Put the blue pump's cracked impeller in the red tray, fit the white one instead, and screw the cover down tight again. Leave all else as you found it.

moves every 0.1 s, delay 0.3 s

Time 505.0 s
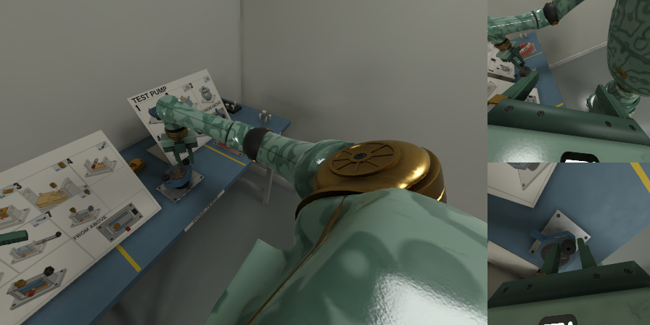C544 R448623378500600500598500520033e514577350 L431574270570547553541535416110e404582178

R501500499500557501500
R500500499499556500500
R500499500499557500500
R500499500500557500500
R501499500500557500500
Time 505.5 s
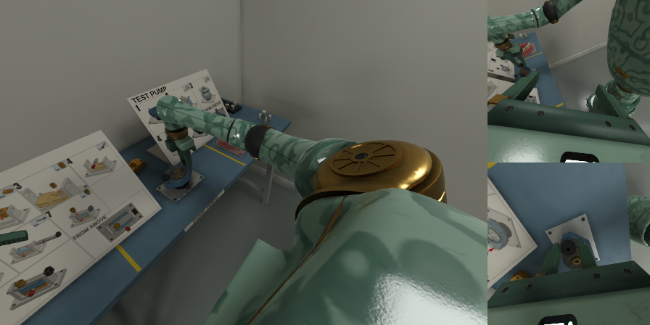C544 R448623378500600500564500423033e516576351 L431574270570547553541535416110e403582178

R501499499499557500500
R500499499499557500500
R500500500500556500500
R500500500500556500500
R500499499500557500500e500500500
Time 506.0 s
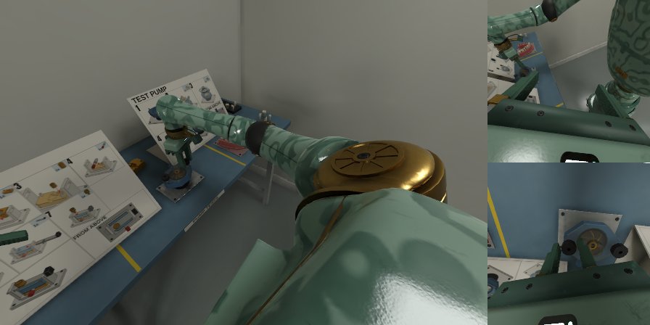C544 R448623378500600500462500408033e516574352 L431574270570547553541535416110e403582178

R500499499500557501500
R500500499500557501500
R501499500499557500500
R501499500499553500500
R501500500500536500500
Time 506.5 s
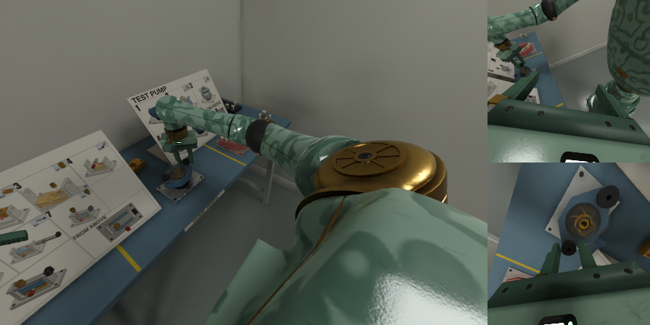C544 R448623378500600500401500489033e516573352 L431574270570547553541535416110e404582178

R500500500500518500467
R500499500500507500500
hold
hold
hold
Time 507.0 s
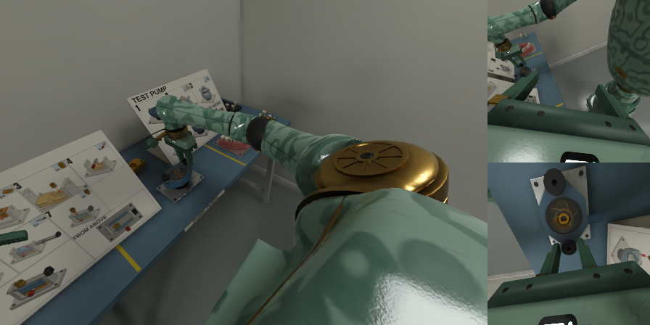C544 R448623378500600500416500554033e516571353 L431574270570547553541535416110e403582178

hold
R501499499500496500500
R501499499500476500500
R501499499500454500500
R501499499500444500500
R501499499500442500500
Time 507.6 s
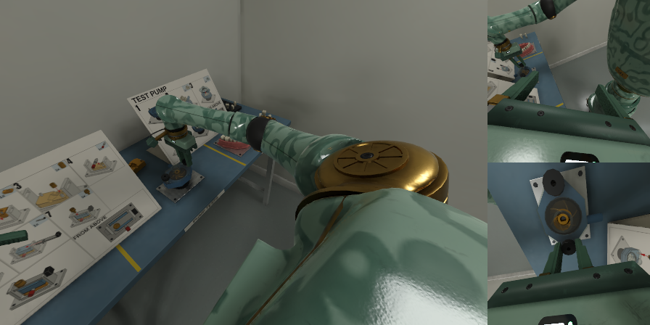C544 R448623378500600500415500553025e516571353 L431574270570547553541535416110e404582178

R501499499500442500500
R501499499500442500500
R501499499500442500500
R501499499500442500500
R501499499500442500500
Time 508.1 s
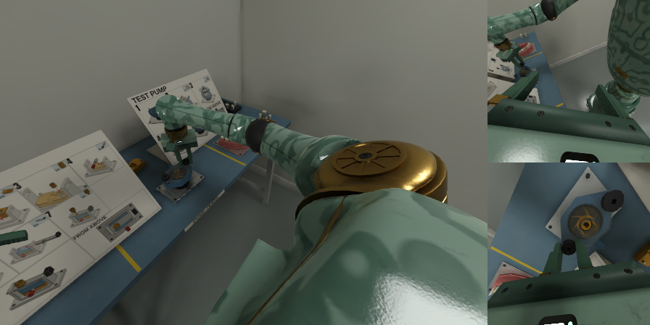C544 R448623378500600500409500459025e516573352 L431574270570547553541535416110e404582178

R501499499500441501500
R501499499500441501500
R501499500500442500500
R501499500501442500500
R501499500501442500500
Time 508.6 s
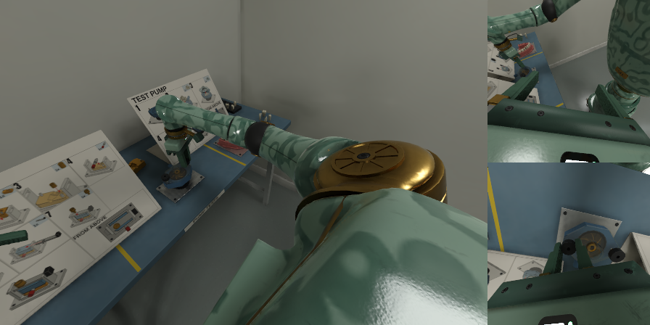C544 R448623378500600500495500400025e516574351 L431574270570547553541535416110e404582178

R501499500500442500500
R501499500501443500500
R501499500501443500500
R501499500500442500500
R501499500500442500500e498505496
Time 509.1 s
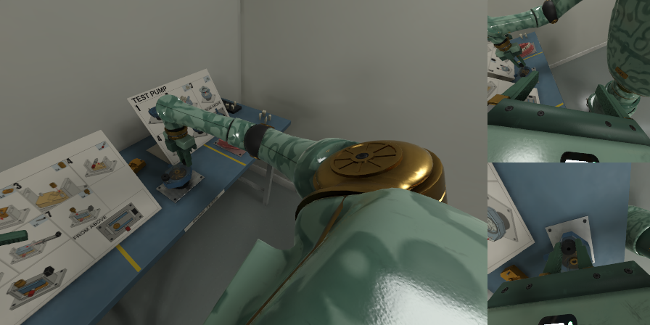C544 R448623378500600499586500450025e515576351 L431574270570547553541535416110e404582178

R501499500501442500500
R501499500500443501500
R501499500500443500500
R501499500501442500500
R501499500500446501500
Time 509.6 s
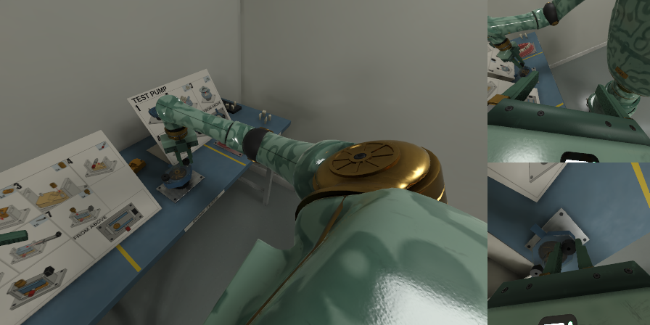C544 R448623378500600500584500554025e514578349 L431574270570547553541535416110e404582178

R501499500500467500500
R501499500500488500500
hold
hold
R501499500500500500510
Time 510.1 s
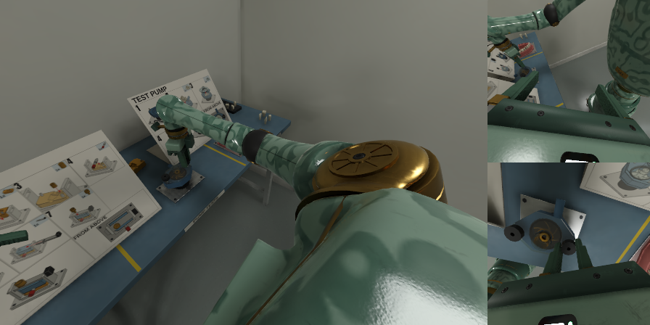C544 R448623378500600500507500600025e514578349 L431574270570547553541535416110e404582178

R501499500500500500508
hold
hold
R499500499500504500500
R500500499500524500500
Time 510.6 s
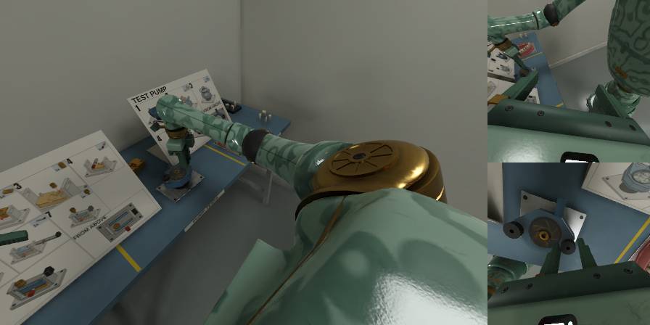C544 R448623378500600500505500600033e514578349 L431574270570547553541535416110e403582178

R500499499500546500500
R500499500500555500500
R501500500500557500500
R501500500500557500500
R500499500500557500500
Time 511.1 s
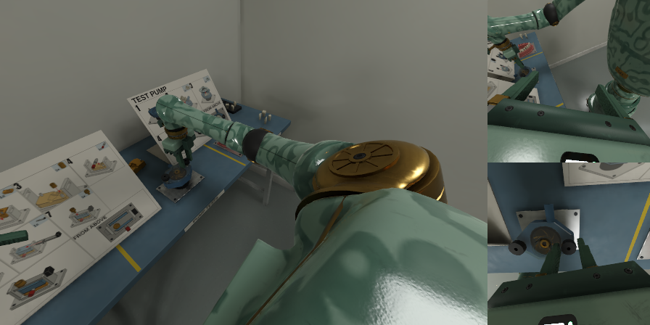C544 R448623378500600500549500587033e514578349 L431574270570547553541535416110e403582178

R500499499500557500500
R501499499500556500500
R501499500500556500500e500500500
R500499500500557500500
R500500499500557500500
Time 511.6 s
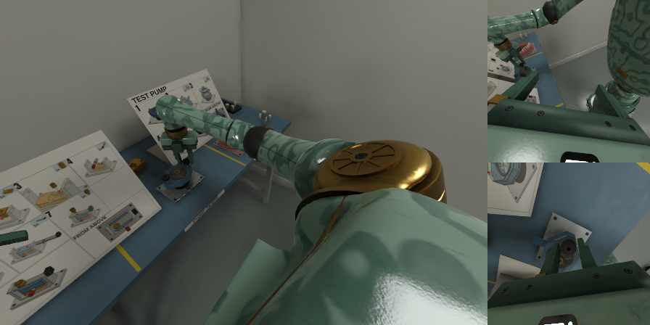C544 R448623378500600500600500498033e515576350 L431574270570547553541535416110e404582178

R500500500500557500500
R500500500499557501500
R501499500499557500500
R501499499500557500500
R500499499500557500500
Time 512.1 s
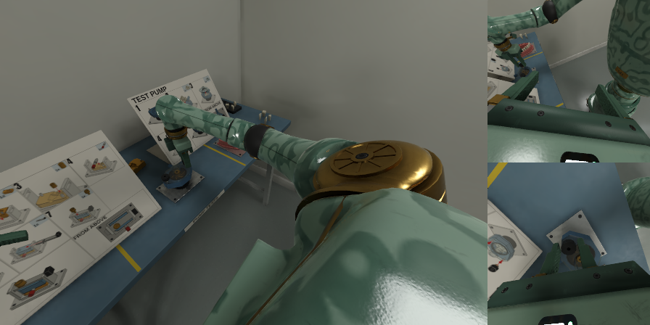C544 R448623378500600500546500411033e515576351 L431574270570547553541535416110e404582178

R500499500500556500500
R501500500500556500500
R501500500499557500500
R500499500499557501500
R500499499500557500500
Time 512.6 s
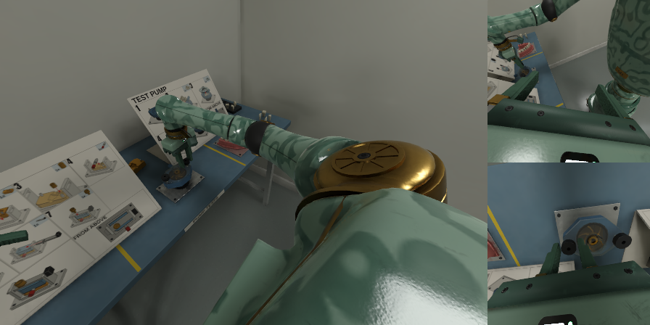C544 R448623378500600500443501418033e516574352 L431574270570547553541535416110e404582178

R500499499500556500500
R501499500500556500500e501500500
R501500500500554500500
R500500499500537500500
R500499500500518500467
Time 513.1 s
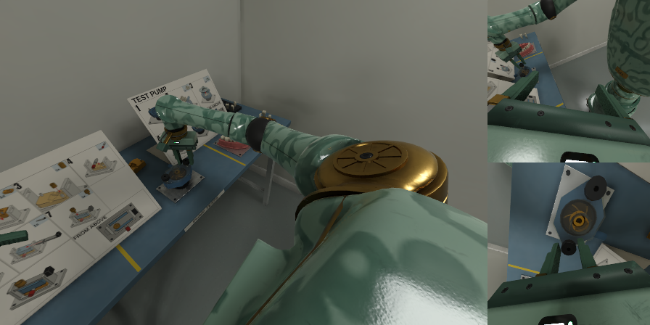C544 R448623378500600500401500511033e516572353 L431574270570547553541535416110e404582178

R500499500500506500500
hold
hold
R501500500500496501500
R501500500500476500500
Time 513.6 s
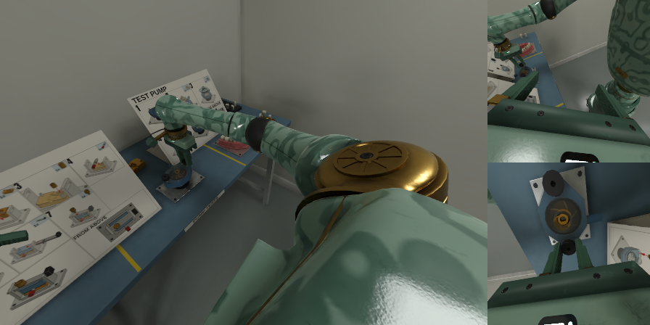C544 R448623378501600500416500555025e516571353 L431574270570547553541535416110e404582178

R501499500500454500500
R501499500500444500500
R501499500500442500500
R501499500500443500500
R501499500500443500500
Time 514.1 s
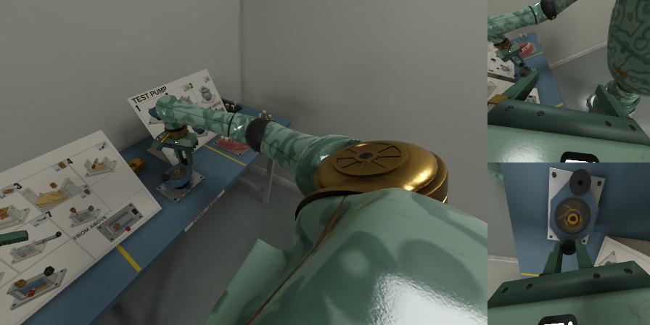C544 R448623378500600500401500511025e516572353 L431574270570547553541535416110e404582178

R501499500500442500500
R501499500500442501500
R500499500500443501500
R500499500501443500500
R501499500501443500500
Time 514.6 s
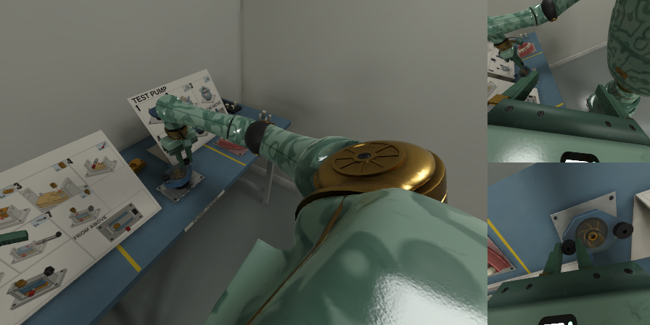C544 R448623378500600500444500417025e516574352 L431574270570547553541535416110e404582178

R501499500500442500500
R501499500501442500500
R501499500501443500500
R501499500500442500500
R501499499501442500500
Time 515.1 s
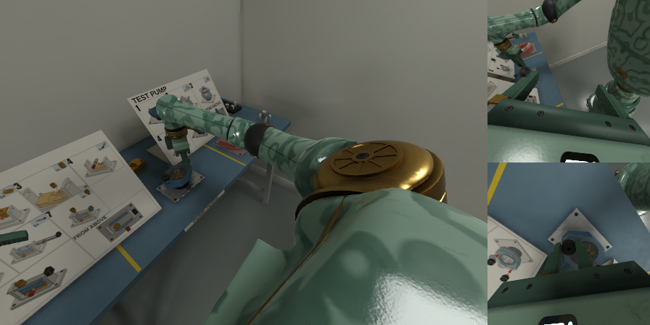C544 R448623378500600500548500412025e515575351 L431574270570547553541535416110e404582178

R501499499501442501500
R501499499500443500500
R501499499500443500500
R501498499500442500500e498505497
R501498500500442500500
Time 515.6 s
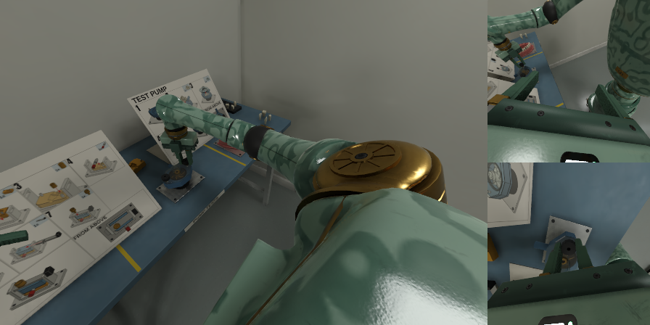C544 R448623378500600500600500502025e515576350 L431574270570547553541535416110e404582178

R501498499500442500500
R501498499500442500500
R501497500500447500500
R501497500500467500500
R501498499500488500500
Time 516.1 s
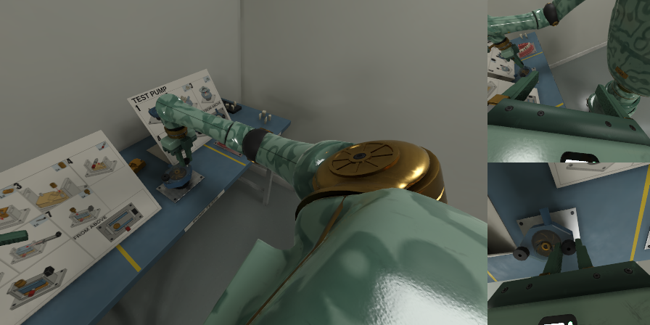C544 R448622378500600500544500590025e514578349 L431574270570547553541535416110e404582178

R500499499
hold
hold
hold
hold
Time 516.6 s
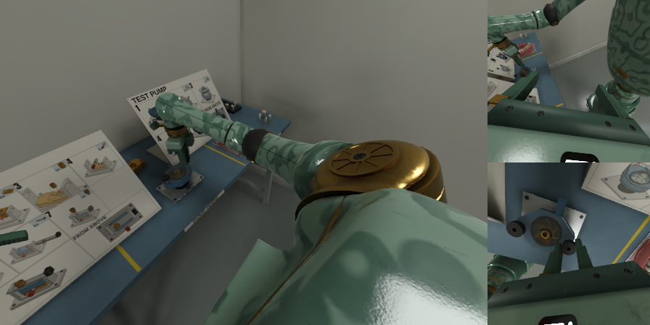C544 R448622378500600500505500600025e514578349 L431574270570547553541535416110e403582178

hold
R501499499
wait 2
R500499500
R500496500500503500500
R501490500500508500500
R506486500500518500500
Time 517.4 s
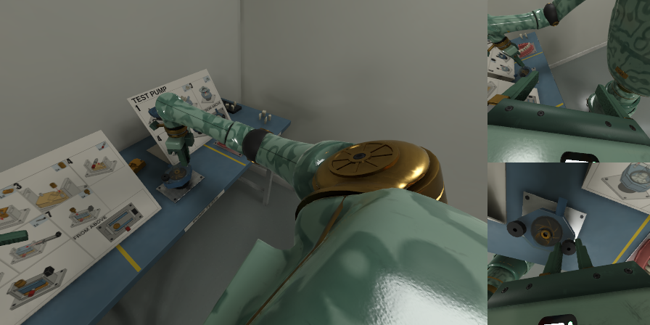C544 R448621378500600500505500600025e514578349 L431574270570547553541535416110e403582178

R512486500500532500500
R518489500500543500500
R523494500500549500500
R526501501499553500500
R525508501499554500500
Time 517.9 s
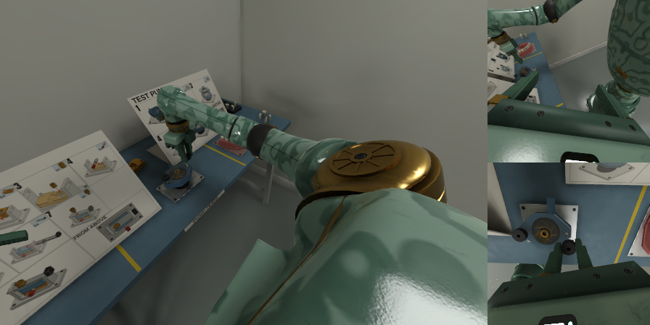C544 R452616378500600500541500591025e517576351 L431574270570547553541535416110e404582178

R523513501499554500500
R522516500500554500500e523503501
R520518500500553500500
R518520500500554500500
R515522501499553500500
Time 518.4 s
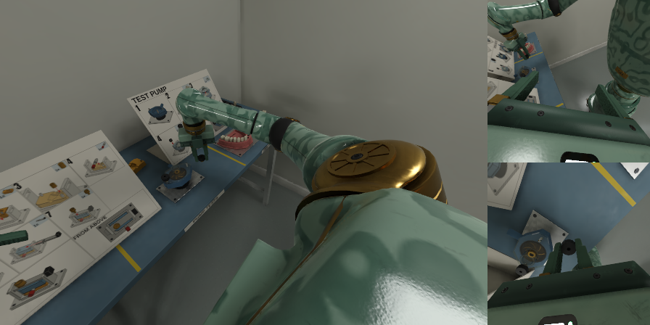C544 R465619379500600500599500514025e532573355 L431574270570547553541535416110e404582178

R511524500499553500500
R508523500500549500500
R505520500500542500500
R503517500500530500500
R501514500500516500500
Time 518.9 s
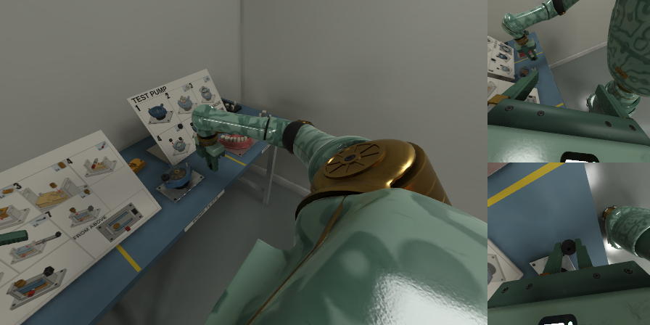C544 R473632379500600500565500424025e541575355 L431574270570547553541535416110e403582178

R500510499500506500500
R500506500
hold
R500500500
hold
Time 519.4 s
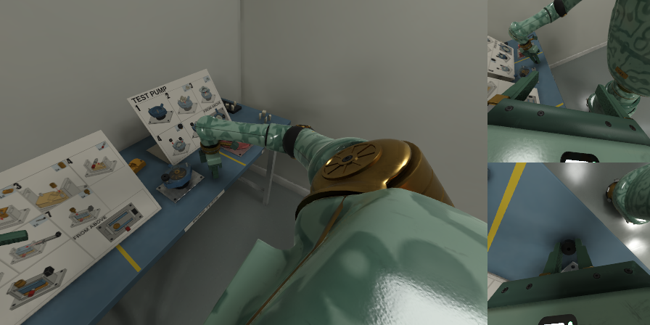C544 R474640379500600500531500405025e541578354 L431574270570547553541535416110e403582178

hold
R500500499500500500513
hold
hold
R501499500
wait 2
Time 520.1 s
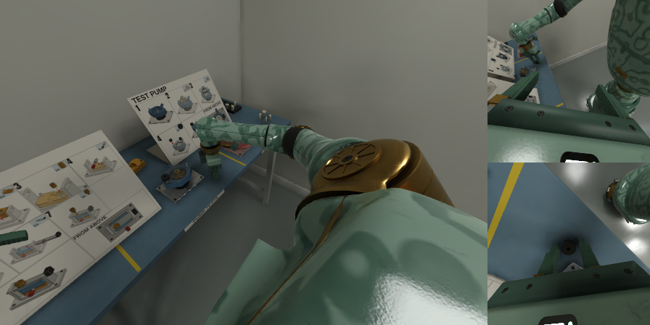C544 R474640379500600500531500405038e541578354 L431574270570547553541535416110e403582178

hold
R500490500500501500500
R500480500500504500500
R499475499500514500500
R497474497500525501500
R492469496500537500500
R485465493499545500500
R476468489499549500500
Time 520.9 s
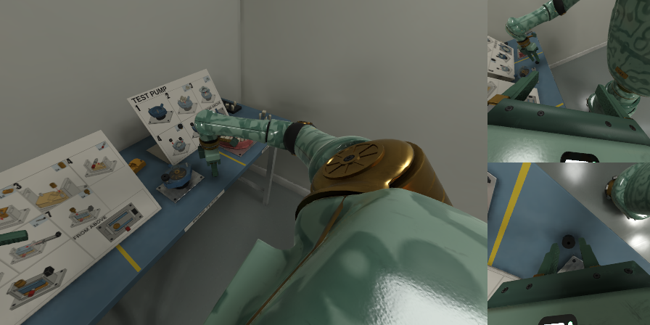C544 R473633379500600500522500402038e542575355 L431574270570547553541535416110e403582178

R470474485500550500500
R465480483500551500500
R463486481499551500500
R462491479499551500500e464495496
R463495479500550500500
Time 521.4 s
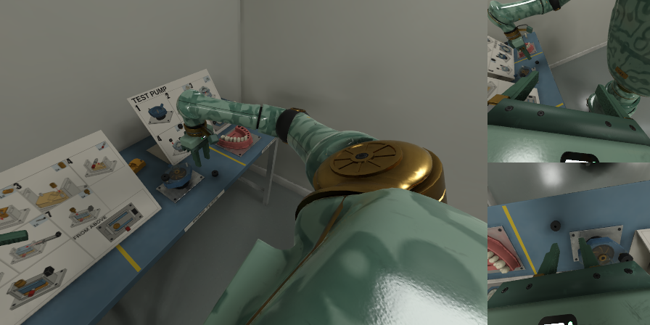C544 R463617374500600500443500418038e534567358 L431574270570547553541535416110e403582178

R464499479500548500500
R467501481500544501500
R474502485500535501500
R483502490500524501500
R492501495500512501500
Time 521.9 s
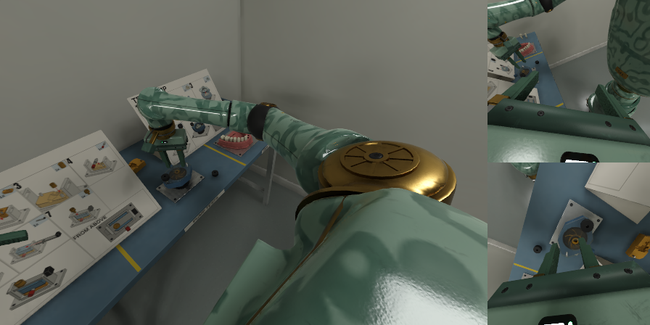C544 R443613363501600500400501498038e515563355 L431574270570547553541535416110e404582178

hold
R500499500500500500500
hold
hold
R501500500
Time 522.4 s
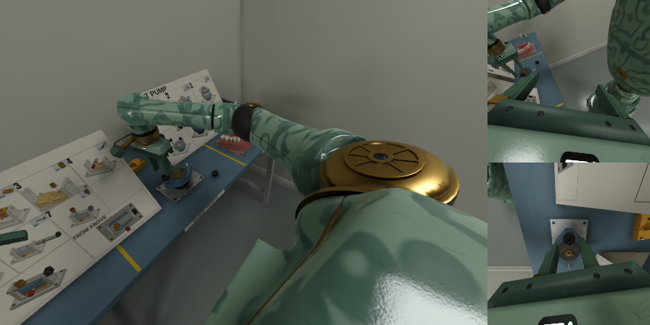C544 R435614358500600500407500536038e507562353 L431574270570547553541535416110e404582178

hold
R501500500
R501500500
R501500500
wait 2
R501510500
R501521501
R501522501
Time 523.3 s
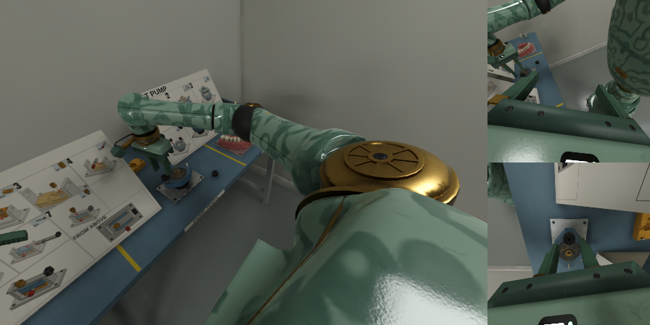C544 R435614359500600500407500535038e507562353 L431574270570547553541535416110e403582178

R500517500
R500510499
R500505500
hold
hold
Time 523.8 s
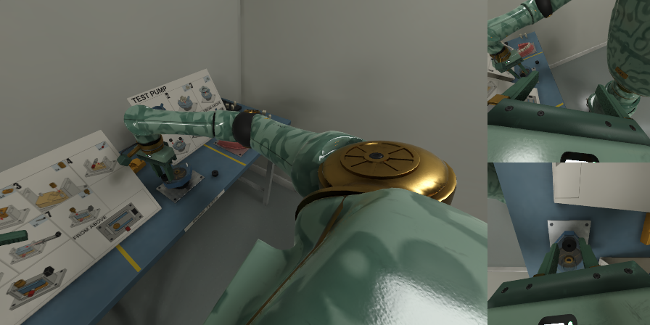C544 R435622359500600500406500535038e508567351 L431574270570547553541535416110e404582178

R501499499500500500462
hold
hold
hold
hold
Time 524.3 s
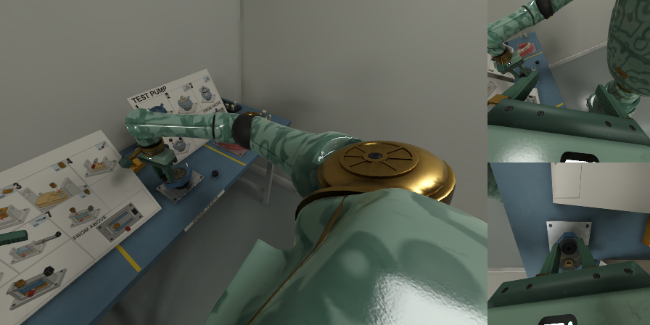C544 R435624359500600500407500536026e508567351 L431574270570547553541535416110e404582178

hold
R501499499500476500500
R501499499500452500500
R501499499500443500500
R502499499501442500500
R502499499501442500500
R502499499500441500500
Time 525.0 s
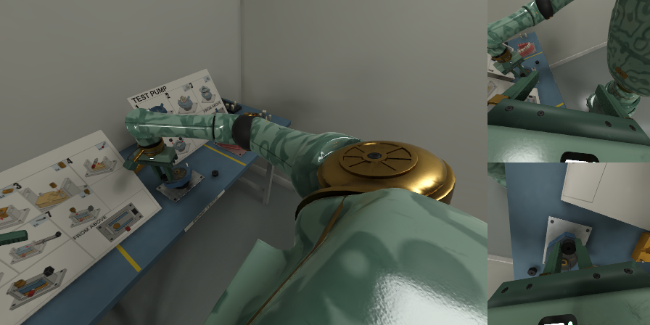C544 R435624359500600500400500502025e508568351 L432574270570547553541535416110e404582178

R502499499500442500500
R502499500500442500500
R502499500500442500500
R502499500500442500500
R502499500501441500500
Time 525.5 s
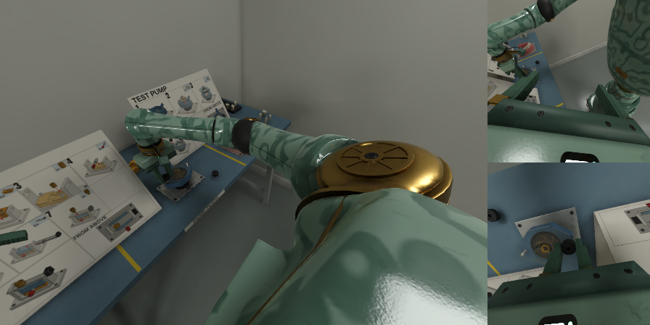C544 R435624359500600500452500412025e507571350 L432574270570547553541535416110e404582178

R502499500501441500500
R502499501501442500500e500508496
R502499501501442500500
R502499501501442501500
R502499501500442501500
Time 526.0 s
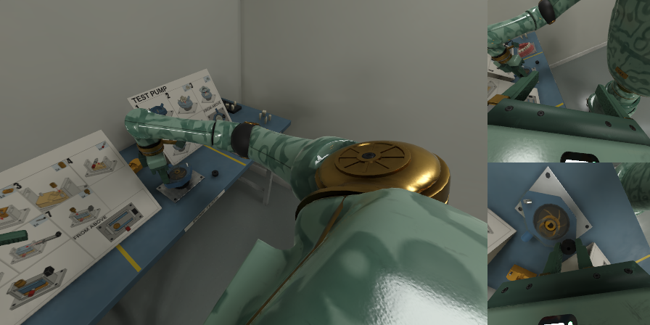C544 R435624359500600500556500417025e507573348 L432574270570547553541535416110e404582178

R502499501501442501500
R502499501501442501500
R502499501500442501500
R501499501500446501500
R501499501500466501500
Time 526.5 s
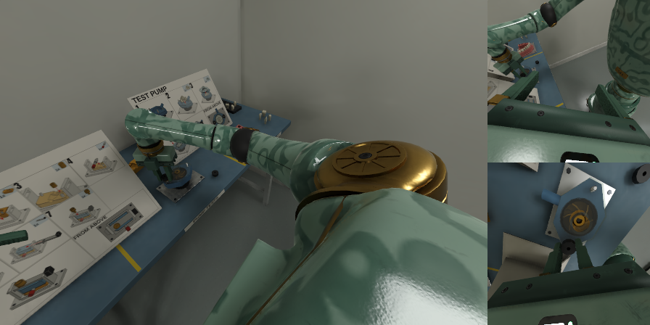C544 R435624359500600500599500512025e506576347 L431574270570547553541535416110e404582178

R501499501500488501500
hold
hold
R501499501500501501510
R501499501500501501508
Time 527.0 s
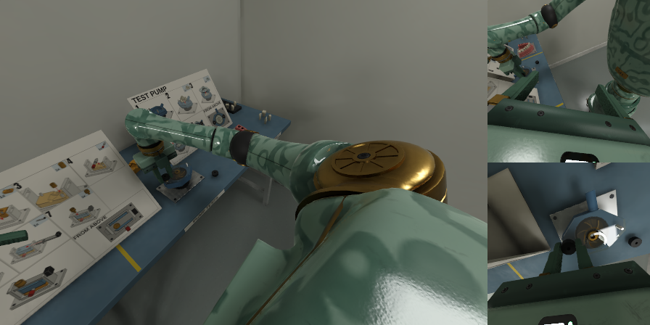C544 R435624359501600500565500576025e506577346 L431574270570547553541535416110e404582178

R501499500500504500500
R500500500500524500500
R500500500500545500500
R500499500500555500500
R501499500500556500500
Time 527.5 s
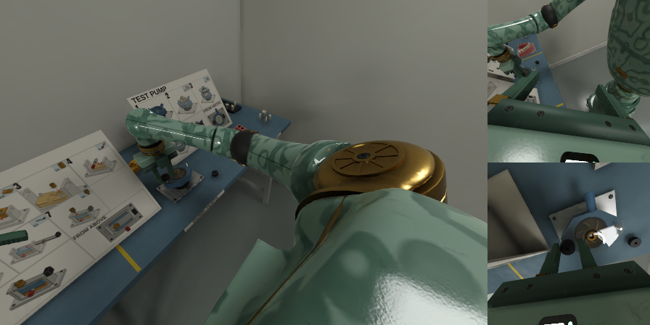C544 R435624359500600500567500574033e506577346 L431574270570547553541535416110e403582178

R500499500500557500500
R500499499500557500500
R500499499500557500500
R500500499499557500500
R501499500499556500500e501499501
